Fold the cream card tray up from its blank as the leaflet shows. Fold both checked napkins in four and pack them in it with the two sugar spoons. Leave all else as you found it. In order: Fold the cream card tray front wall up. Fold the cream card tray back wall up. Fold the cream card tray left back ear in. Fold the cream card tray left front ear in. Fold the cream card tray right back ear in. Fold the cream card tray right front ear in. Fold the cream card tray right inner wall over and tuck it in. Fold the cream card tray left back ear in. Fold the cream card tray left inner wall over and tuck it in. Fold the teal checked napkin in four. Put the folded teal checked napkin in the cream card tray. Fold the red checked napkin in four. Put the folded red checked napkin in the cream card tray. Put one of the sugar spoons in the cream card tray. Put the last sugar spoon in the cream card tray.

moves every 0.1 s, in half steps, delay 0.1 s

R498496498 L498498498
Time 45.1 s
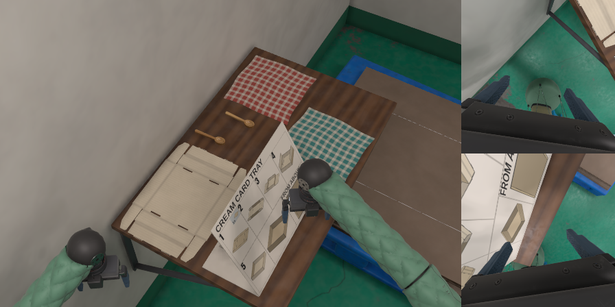C554 R563847439500600500600500509110e641811341 L427849388500600500600500509110e351839298

E491503
E469511
E437523
E404536
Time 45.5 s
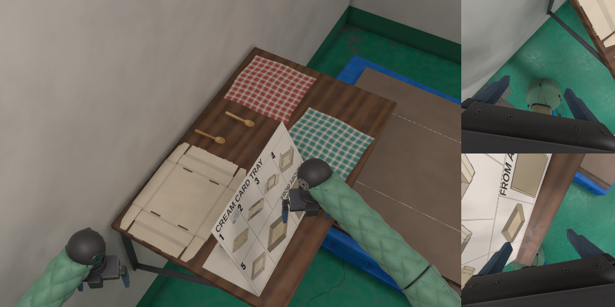C554 R563847439500600500600500509110e641811341 L427849388500600500600500509110e351838298

E377546
E358553
E352555
E361552
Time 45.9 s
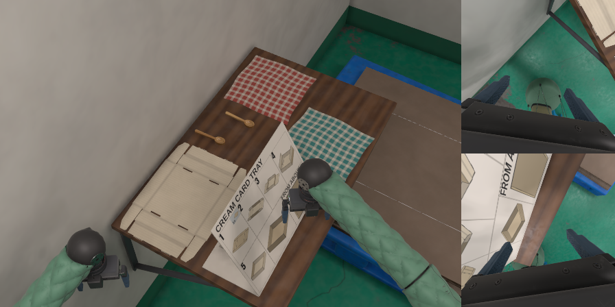C554 R563847439500600500600500509110e641811341 L427849388500600500600500509110e351838298

E381544
E411533
E447520
hold
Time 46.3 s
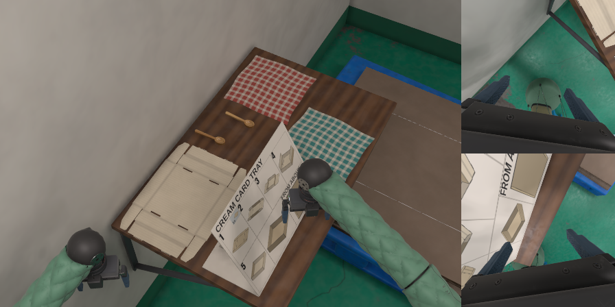C554 R563847439500600500600500509110e641811341 L427849388500600500600500509110e351838298

hold
hold
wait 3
E503499
E519498
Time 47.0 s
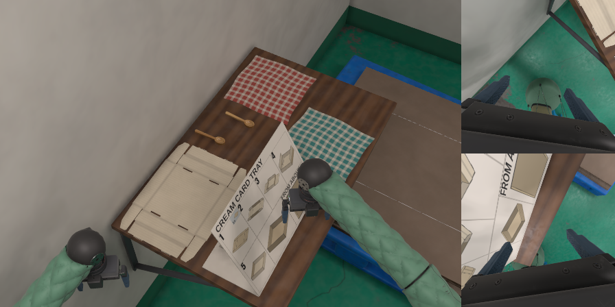C554 R563847439500600500600500509110e641811341 L427849388500600500600500509110e351838298

E547495
E581491
E612487
E634484
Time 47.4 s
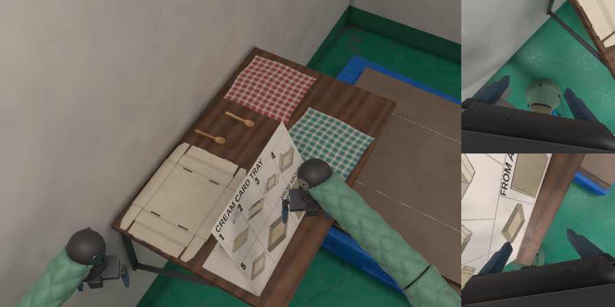C554 R563847439500600500600500509110e641811341 L427849388500600500600500509110e351838298

E644483
E639484
E620487
E590490
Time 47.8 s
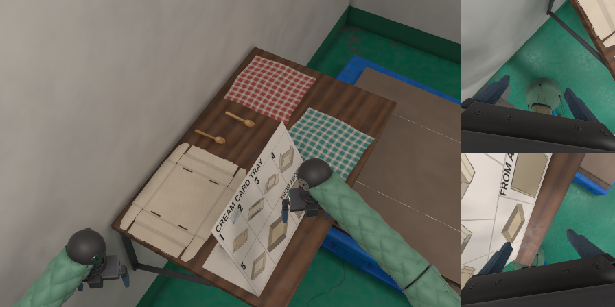C554 R563847439500600500600500509110e641811341 L427849388500600500600500509110e351838298

E553494
hold
hold
hold
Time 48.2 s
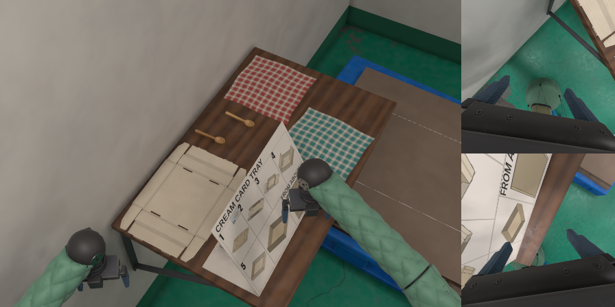C554 R563847439500600500600500509110e641811341 L427849388500600500600500509110e351838298

hold
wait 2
L500496498
R500486498e492494508 L500488498e504490506
R500472498e492478508 L498472498e504476506
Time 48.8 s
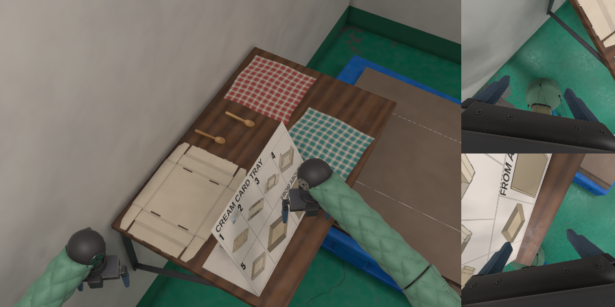C554 R563847439500600500600500509110e641810341 L427848388500600500600500509110e351838298

R498456498e492464508 L498456498e504462508
R498446496e490460510 L498448496e504458510
R498444496e490460510 L498448496e504456510
R498450498e490460510 L498452498e504458508
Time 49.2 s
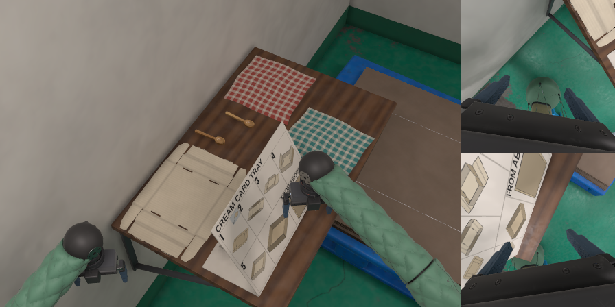C554 R563837439500600500600500509110e641801341 L427838388500600500600500510110e351829298

R498458498e490462508 L500458498e504460508
R500458498e490462508 L500458498e504460508
R500456498e490462508 L500458498e504460506
R498456498e490462508 L498458498e504460506
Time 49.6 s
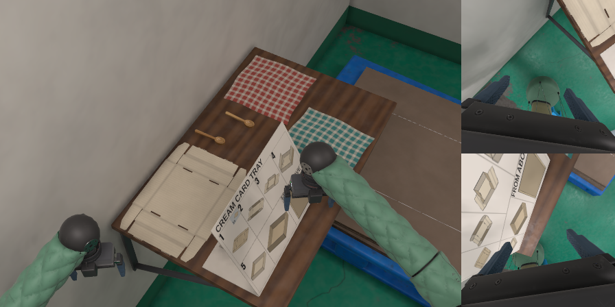C554 R563828439500600500600500509110e641793341 L427830388500600500600500509110e351821298

R498464496e490464506 L498464498e504460502
R498480496e490478506 L498482496e504472502
hold
L498498498
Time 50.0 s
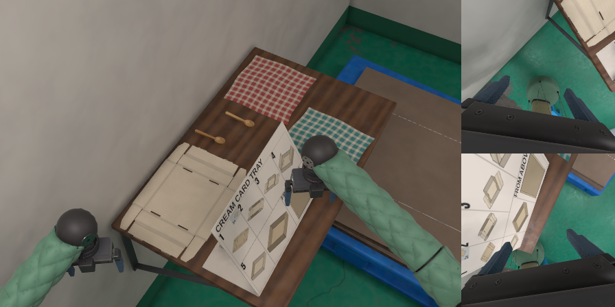C554 R563824439500600500600500509110e641787341 L427825388500600500600500509110e351815297

hold
hold
R498490496500494500500
R494484494500486500500
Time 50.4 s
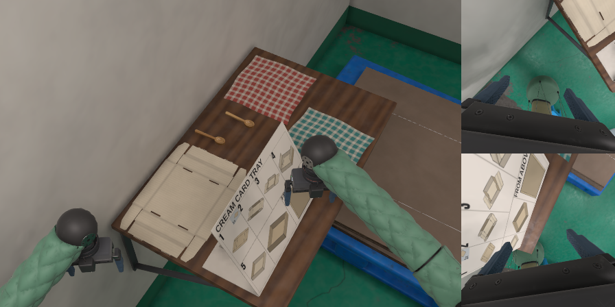C554 R563823439500600500599500511110e641787341 L427825388500600500600500509110e351815298

R492478494500480500500
R490478494502478500500
R490476492502476500500
R490474492500472500500
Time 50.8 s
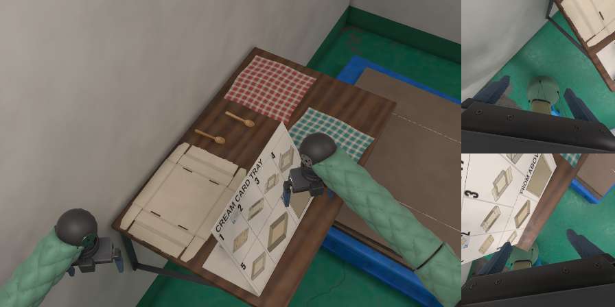C554 R561820438500600500596500527110e642785342 L427825388500600500600500509110e351815298

R490472494500470500500
R488472494500470500500
R488470492500470500500
R488470490500468500500
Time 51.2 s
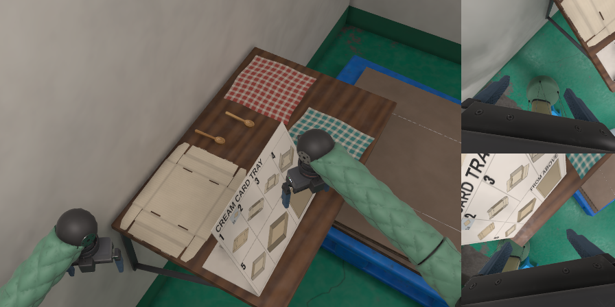C554 R559814437500600500588500548110e643782344 L427825388500600500600500509110e351815298

R488470492500468500500
R486470492500468500500
R486470492500468500500
R486470492500470500500
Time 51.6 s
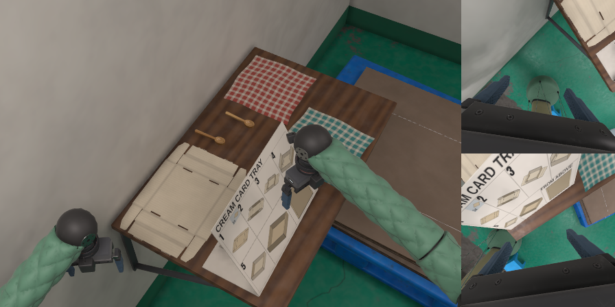C554 R557809436500600500574500567110e643778346 L427825388500600500600500509110e351815298

R488470492500470500500
R488474492500470500500e500470522
R490476494500474500500e506458522
R492476494500478500500e502468520
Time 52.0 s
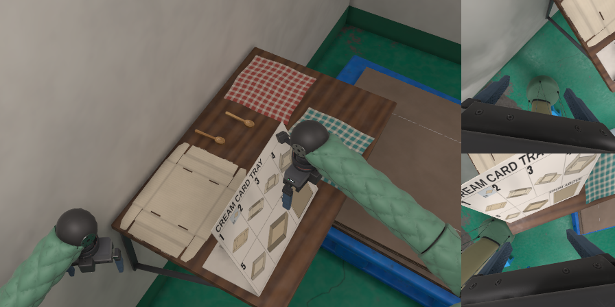C554 R554804435500600500558500581110e645772349 L427825388500600500600500509110e351815298

R492478492500480500500
R492484494500484500500
R494488496500490500500
hold
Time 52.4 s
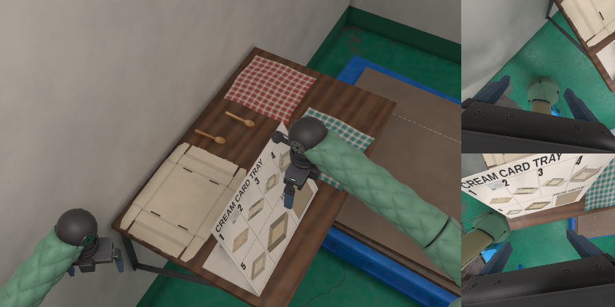C554 R553801434500600500548500588110e645769351 L427825388500600500600500509110e351815298

hold
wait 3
R498494494
hold
hold
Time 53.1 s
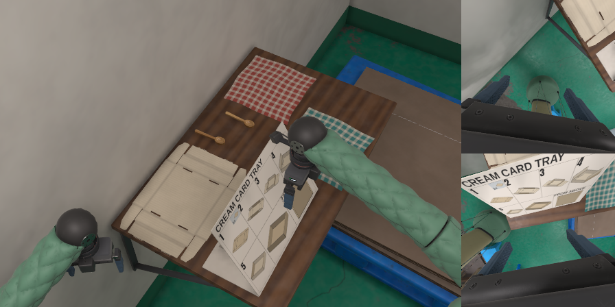C554 R553800434500600500548500588110e645769350 L427825388500600500600500509110e351815298

R498496498
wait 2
B503496501
B508487504
B514476508
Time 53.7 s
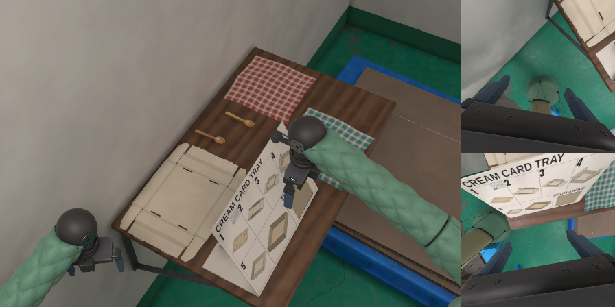C554 R553799435500600500547500588110e647769353 L427825389500600500600500510110e353815299

B520466511
B526457513
B529453514
B532449516
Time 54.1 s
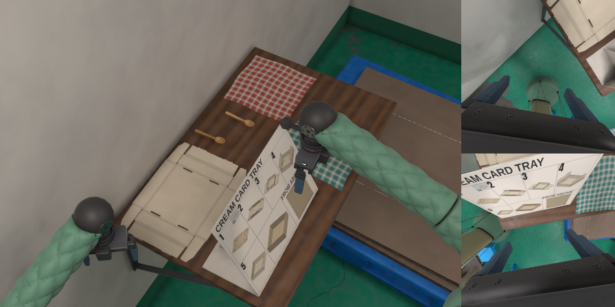C554 R563800450500600500544500590110e659769371 L439825399500600500599500514110e367815306

B531451515
B530451515
B525458513
B520467510
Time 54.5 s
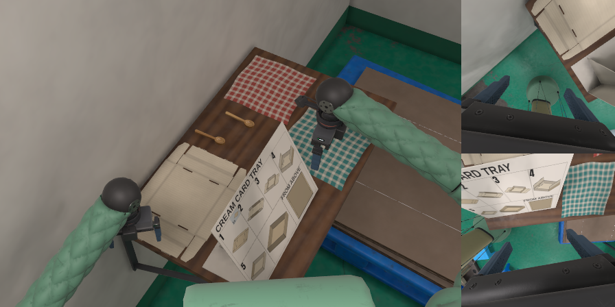C554 R573801467500600500540500592110e671769392 L451825411500600500598500518110e382815313

B515476507
B508486504
B503493504
B503490508
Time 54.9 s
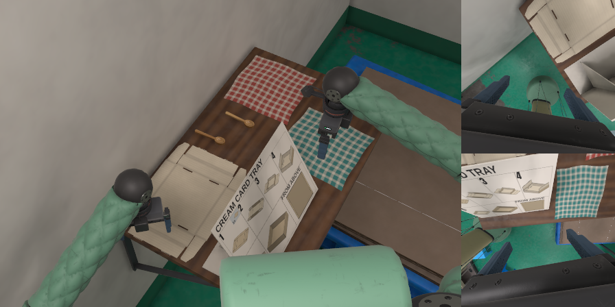C554 R575800473500600500539500592110e676769400 L454825415500600500598500520110e387815316

B504481516
B506472524
B508464531
B511456537
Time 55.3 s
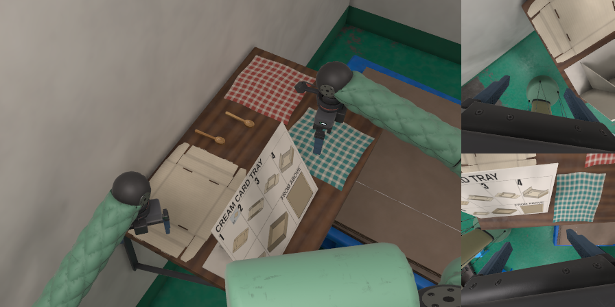C554 R572800479500600500533500595110e678769413 L455825413500600500597500526110e397815312

B512451541
B513448545
B513447546
B513449543
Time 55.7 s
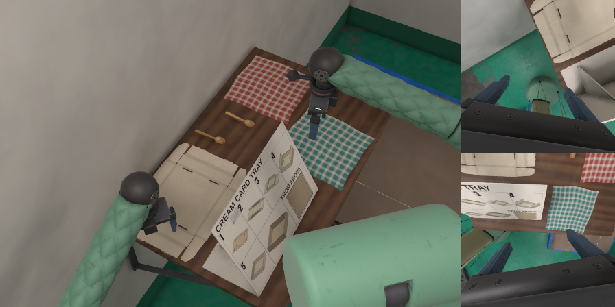C554 R567800493500600500520500598110e679769440 L459825413500600500593500538110e413815304

B512451540
B510457536
B508464530
B506472523
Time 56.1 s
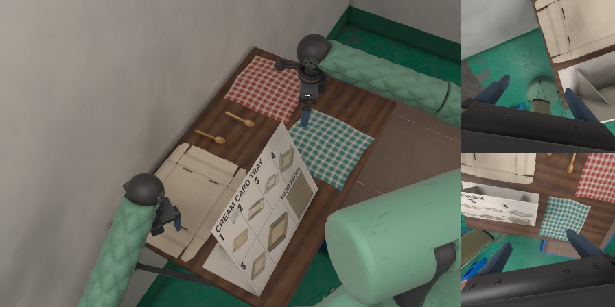C554 R561800503500600500510500600110e678769462 L462825412500600500588500548110e427815298

B504482515
hold
hold
hold
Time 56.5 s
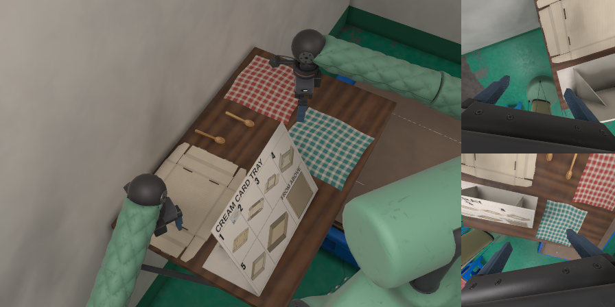C554 R559800505500600500507500600110e677769468 L463825411500600500587500550110e431815297

hold
hold
hold
hold
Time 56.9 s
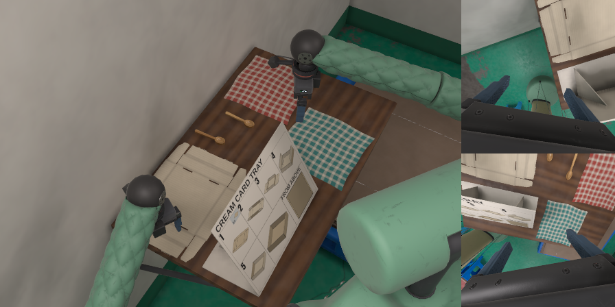C554 R559800505500600500507500600110e677769468 L463825411500600500587500550110e431815297

hold
hold
hold
B500498501
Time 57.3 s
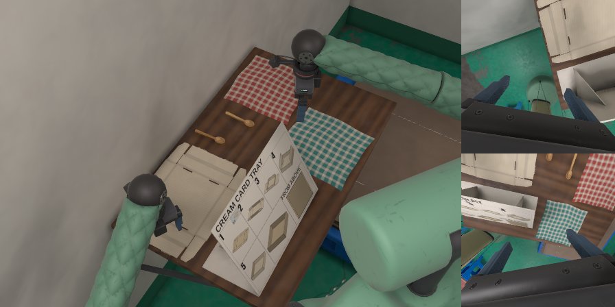C554 R559800505500600500507500600110e677769468 L463825411500600500587500550110e431815297

B502493506
B504486512
B506479518
B508472523
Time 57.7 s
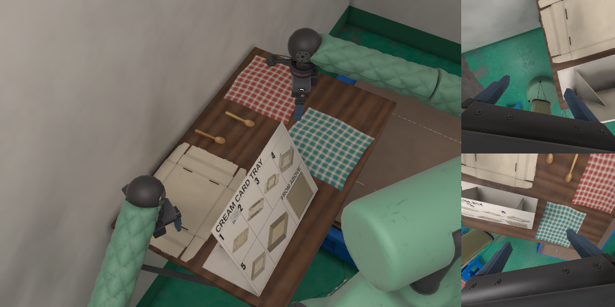C554 R556800508500600500504500600110e676769474 L463825411500600500585500553110e436815297

B510465529
B512460535
B513455539
B515450542
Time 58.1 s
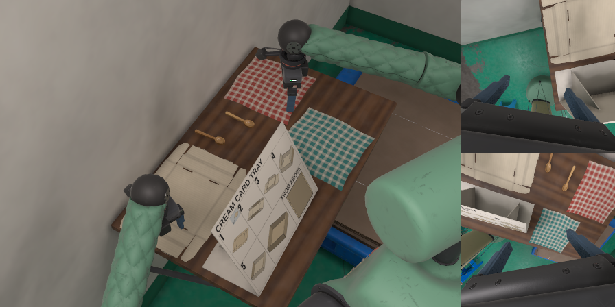C554 R548800517500600500494500600110e671769495 L465825411500600500579500561110e449815295

B516447545
B517445547
B518443549
B518442549
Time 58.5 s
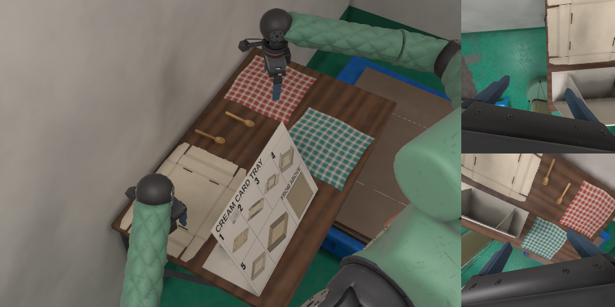C554 R536800528500600500480500598110e660769524 L468825412500600500570500571110e468815294

B517443548
B517445547
B516448545
B515450543
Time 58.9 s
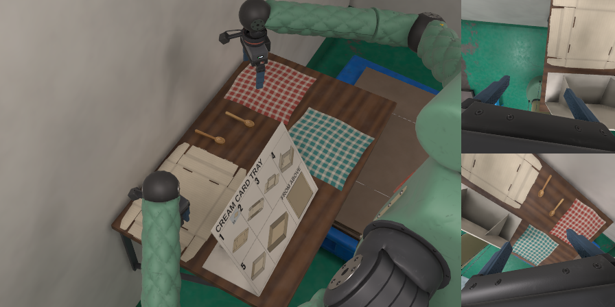C554 R522800538500600500467500594110e645769550 L471825414500600500560500580110e487815296

B514454539
B512459534
B510466529
B508473523
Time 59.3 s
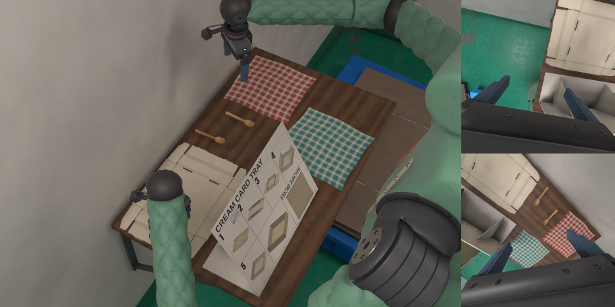C554 R511800544500600500457500591110e632769569 L473825415500600500551500586110e501815299

B506479518
B504486512
hold
hold
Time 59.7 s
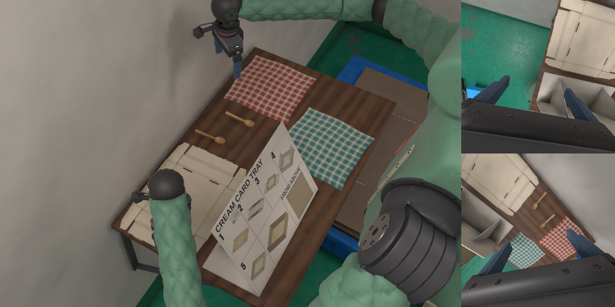C554 R507800545500600500454500589110e627769575 L474825415500600500548500588110e506815301

hold
hold
hold
hold
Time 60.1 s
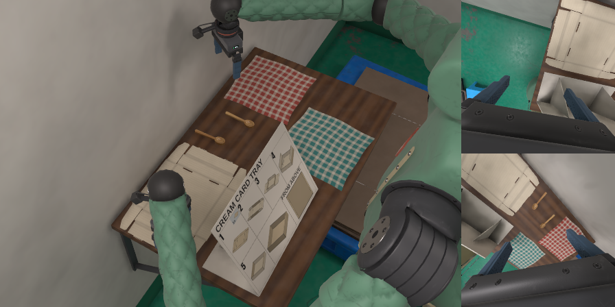C554 R507800545500600500454500589110e627769575 L474825415500600500548500588110e506815301

hold
hold
hold
hold
Le487490502
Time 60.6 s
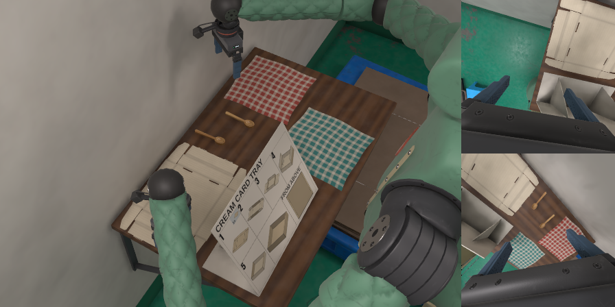C554 R507800545500600500454500589110e627769575 L474825415500600500548500588110e506815301

Le469470490
Le456452482
L502498499e453446481
Le454444483
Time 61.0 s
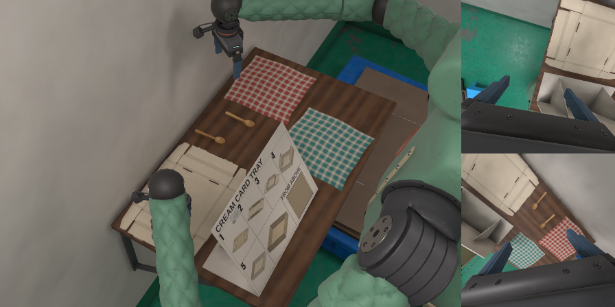C554 R507800545500600500454500589110e627769575 L473825415500600500548501588110e499806297

Le455442485
Le457442486
Le459444490
Le460444491
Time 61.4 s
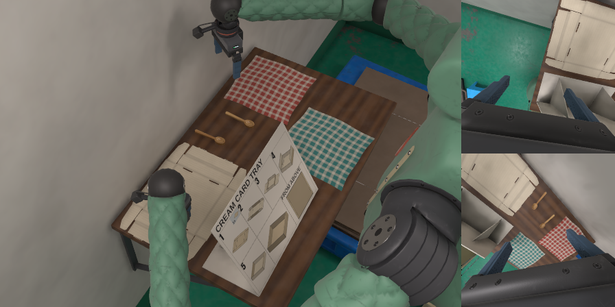C554 R507800545500600500454500589110e628769575 L473825415500600499548501588110e490794292

Le461444496
Le464448498
Le466448499
Le466446499
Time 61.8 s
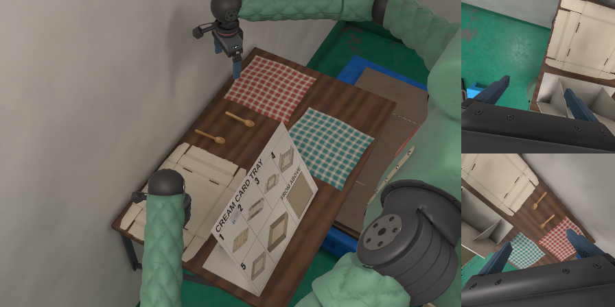C554 R507800545500600500454500589110e627769575 L474825415500600500548500588110e483781290

Le468448503
Le469448504
Le470448506
Le471450508
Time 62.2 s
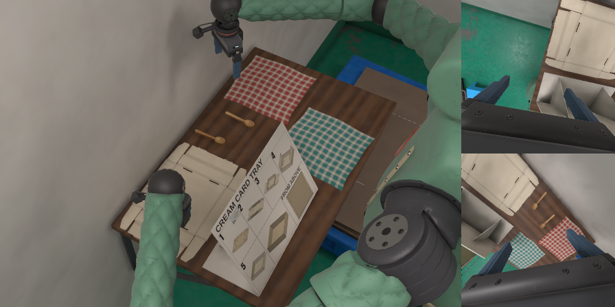C554 R507800545500600500454500589110e627769575 L473825415500600500548500588110e477769289

Le474452511
Le475452510
Le475452513
Le475450513
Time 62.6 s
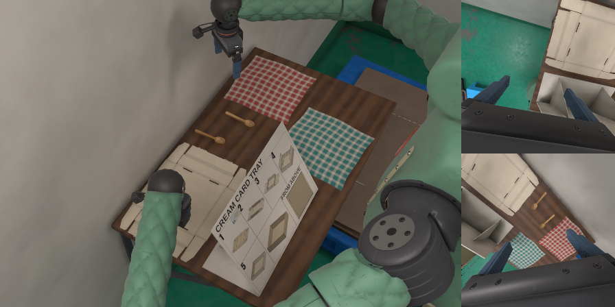C554 R507800545500600500454500589110e628769575 L473825415500600500548500588110e472758289

Le477452516
Le478452518
Le478452518
Le478450520
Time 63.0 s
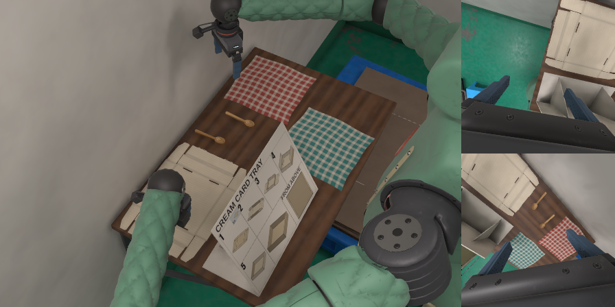C554 R507800545500600500454500589110e628769575 L473825415500600500548500588110e467747291

Le479450522
Le480450524
Le481454522
Le482454527
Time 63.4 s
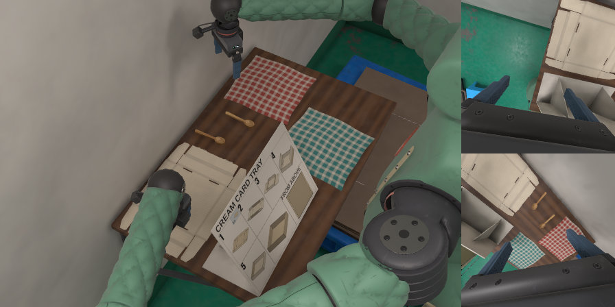C554 R507800545500600500454500589110e628769575 L473825415500600500548500588110e464736293

Le482450530
Le483450531
Le483446531
Le486456529
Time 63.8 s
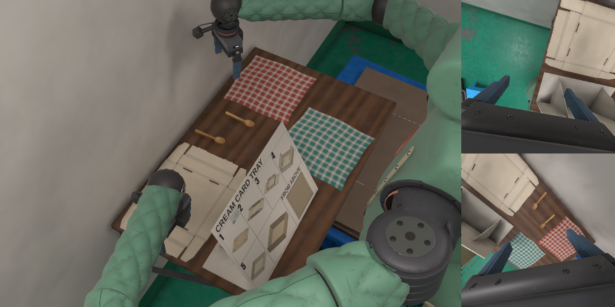C554 R507800545500600500454500589110e628769575 L474825415500600500548500588110e461725297

hold
hold
hold
Re488496501
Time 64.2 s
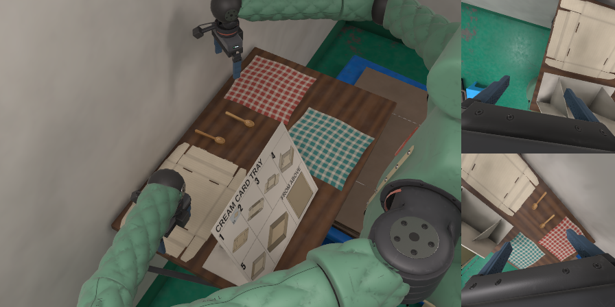C554 R507800545500600500454500589110e628769575 L473825415500600500548500588110e460722299

Re488476508
Re489458515
Re490452517
Re489454515
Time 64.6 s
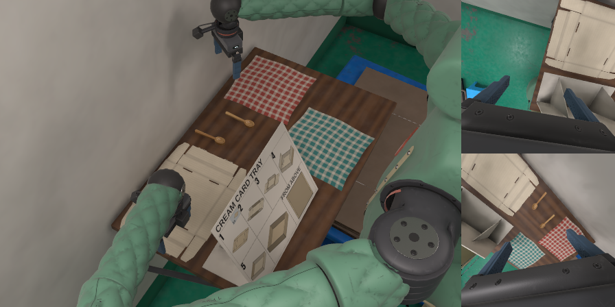C554 R507800545500600500454500589110e628761578 L473825415500600500548500588110e460722299

Re487454514
Re487452514
Re486452512 Le496496512
Re485454510
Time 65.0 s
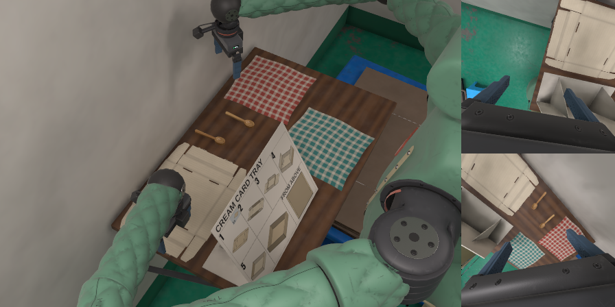C554 R507800545500600500454500589110e628750582 L473825415500600500548500588110e460722299

Re484454509
Re483458507
Re483454507
Re482456505
